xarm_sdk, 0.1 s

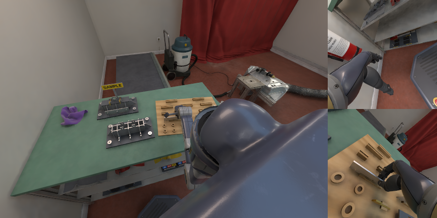R 403 -517 913, 0 -13 -99, 78 -61 8, 0, tips 15 41 124, 24 54 125, 8 54 125, -10 41 57, -22 41 51. L 91 271 616, 0 0 -100, -100 0 0, 96, tips 15 12 123, 21 -106 124, 4 -106 125, -13 -107 122, -28 -104 102. Base. Head -45 48. Camera 87 -56 1605, 48 -47 -74, -70 -71 0
right.set_servo_cartesian([402.9, -517.4, 912.9, 175.2, 5.6, 51.5])
right.set_gripper_position(0)
right.move_thumb(15.2, 40.5, 124.1)
right.move_index(24.1, 54.0, 124.9)
right.move_middle(8.3, 53.9, 125.3)
right.move_ring(-10.4, 41.5, 56.9)
right.move_little(-21.7, 41.2, 51.4)
left.set_servo_cartesian([91.4, 270.9, 616.3, 180.0, -0.1, -90.0])
left.set_gripper_position(850)
left.move_thumb(15.0, 12.0, 123.1)
left.move_index(21.1, -105.7, 124.2)
left.move_middle(4.0, -106.2, 125.3)
left.move_ring(-12.5, -106.9, 121.5)
left.move_little(-28.2, -104.4, 102.2)
base.move(0.0, 0.0, 0.0)
head.move(-44.7, 47.9)

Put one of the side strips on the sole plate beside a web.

right.set_servo_cartesian([404.7, -516.7, 948.9, 175.0, 5.6, 51.5])
right.move_thumb(17.9, 64.4, 113.7)
right.move_index(21.4, 43.3, 120.6)
right.move_middle(5.4, 40.9, 118.3)
right.move_ring(-10.6, 41.6, 56.8)
right.move_little(-21.3, 41.2, 51.2)
left.set_servo_cartesian([91.2, 270.9, 616.4, 180.0, -0.1, -90.0])
